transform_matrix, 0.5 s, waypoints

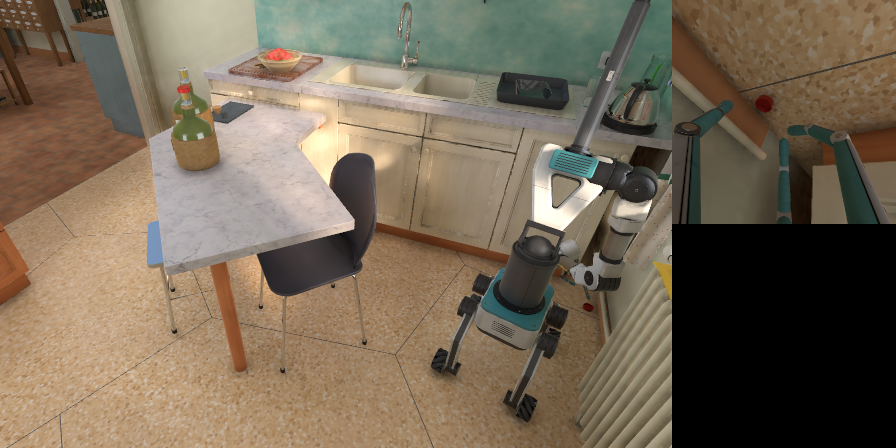R 557 -201 137, 37 -33 -87, 71 70 4, 65, tips 0 -92 200, 11 6 200, -10 6 199. Base. Camera -1361 -69 1611, 65 47 -60, 58 -81 1
matrix: -0.596 0.711 0.372 0.557 0.629 0.702 -0.333 -0.201 -0.498 0.036 -0.866 0.137; gripper: 0.065; thumb: 0.000 -0.092 0.200; index: 0.011 0.006 0.200; middle: -0.010 0.006 0.199
base: 0.000 0.000 0.000

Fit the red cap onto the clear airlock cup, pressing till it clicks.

matrix: -0.595 0.654 0.467 0.617 0.694 0.711 -0.111 -0.220 -0.405 0.258 -0.877 0.095
